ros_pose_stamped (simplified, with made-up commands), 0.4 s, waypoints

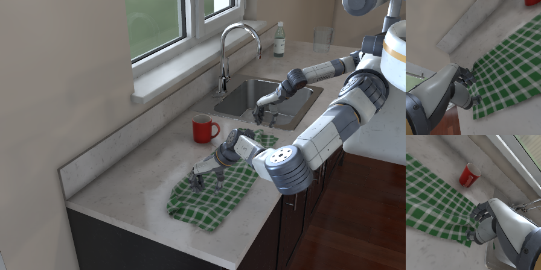R 441 -237 1004, 1 0 -100, 100 -1 1, 34, tips 15 22 124, 21 71 125, 4 71 125, -13 72 121, -28 74 109. L 440 239 1001, 1 2 -100, -100 4 -1, 34, tips 15 -22 124, 21 -72 125, 4 -71 125, -12 -72 122, -28 -73 109. Camera -48 1151 1749, 43 -77 -48, -88 -47 -2
right_pose: {position: {x: 0.4414, y: -0.2369, z: 1.0043}, orientation: {x: 0.711, y: 0.703, z: 0.004, w: 0.002}}
right_gripper: {position: 0.0341}
right_thumb: {thumb_x: 0.0148, thumb_y: 0.0224, thumb_z: 0.1242}
right_index: {index_x: 0.0212, index_y: 0.0714, index_z: 0.1253}
right_middle: {middle_x: 0.0037, middle_y: 0.0715, middle_z: 0.1249}
right_ring: {ring_x: -0.0127, ring_y: 0.0719, ring_z: 0.1214}
right_little: {little_x: -0.0278, little_y: 0.0740, little_z: 0.1090}
left_pose: {position: {x: 0.4400, y: 0.2390, z: 1.0013}, orientation: {x: -0.694, y: 0.720, z: 0.003, w: 0.008}}
left_gripper: {position: 0.0340}
left_thumb: {thumb_x: 0.0148, thumb_y: -0.0224, thumb_z: 0.1242}
left_index: {index_x: 0.0207, index_y: -0.0716, index_z: 0.1251}
left_middle: {middle_x: 0.0042, middle_y: -0.0712, middle_z: 0.1251}
left_ring: {ring_x: -0.0124, ring_y: -0.0722, ring_z: 0.1216}
left_little: {little_x: -0.0278, little_y: -0.0734, little_z: 0.1091}

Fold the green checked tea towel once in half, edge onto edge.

right_pose: {position: {x: 0.4416, y: -0.2371, z: 1.0041}, orientation: {x: 0.710, y: 0.704, z: 0.003, w: 0.002}}
right_gripper: {position: 0.0334}
right_thumb: {thumb_x: 0.0148, thumb_y: 0.0221, thumb_z: 0.1240}
right_index: {index_x: 0.0205, index_y: 0.0719, index_z: 0.1250}
right_middle: {middle_x: 0.0037, middle_y: 0.0710, middle_z: 0.1249}
right_ring: {ring_x: -0.0129, ring_y: 0.0715, ring_z: 0.1213}
right_little: {little_x: -0.0278, little_y: 0.0730, little_z: 0.1090}
left_pose: {position: {x: 0.4371, y: 0.2384, z: 1.0011}, orientation: {x: -0.709, y: 0.705, z: 0.003, w: 0.002}}
left_gripper: {position: 0.0342}
left_thumb: {thumb_x: 0.0147, thumb_y: -0.0225, thumb_z: 0.1242}
left_middle: {middle_x: 0.0039, middle_y: -0.0704, middle_z: 0.1250}
left_ring: {ring_x: -0.0130, ring_y: -0.0714, ring_z: 0.1220}
left_little: {little_x: -0.0279, little_y: -0.0730, little_z: 0.1092}
